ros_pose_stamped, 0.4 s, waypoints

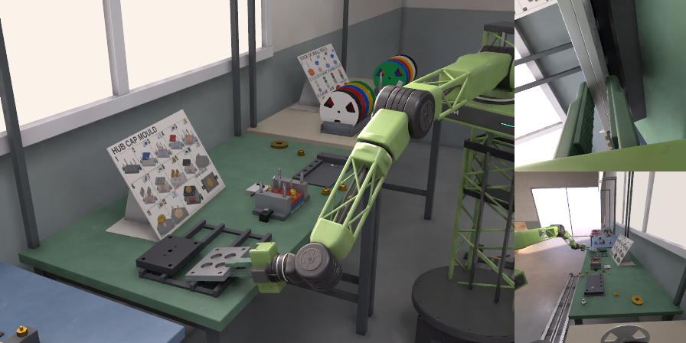R 1205 57 45, 47 -85 -24, -12 21 -97, 16. Base. Camera 1858 1102 788, -54 -76 -37, -81 59 -2
pose: {position: {x: 1.2055, y: 0.0565, z: 0.0455}, orientation: {x: -0.198, y: 0.763, z: -0.595, w: 0.156}}
gripper: {position: 0.0158}
base: {forward: 0.0000, left: 0.0000, turn_left: 0.000}

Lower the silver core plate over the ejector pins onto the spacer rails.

pose: {position: {x: 1.2012, y: 0.0537, z: 0.0723}, orientation: {x: -0.192, y: 0.762, z: -0.599, w: 0.155}}
gripper: {position: 0.0001}
base: {forward: -0.0001, left: -0.0001, turn_left: 0.000}
